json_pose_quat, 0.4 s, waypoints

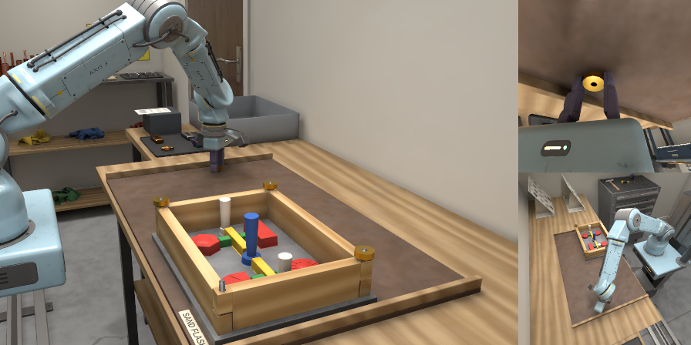R 591 244 24, 0 0 -100, -71 -70 0, 29. Base. Camera 161 -979 445, 39 86 -32, 91 -41 1
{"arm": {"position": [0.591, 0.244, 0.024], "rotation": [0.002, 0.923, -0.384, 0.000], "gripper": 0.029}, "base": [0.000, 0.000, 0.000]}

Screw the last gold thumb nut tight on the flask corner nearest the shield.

{"arm": {"position": [0.557, 0.151, 0.127], "rotation": [0.002, 0.883, -0.470, -0.002], "gripper": 0.020}}
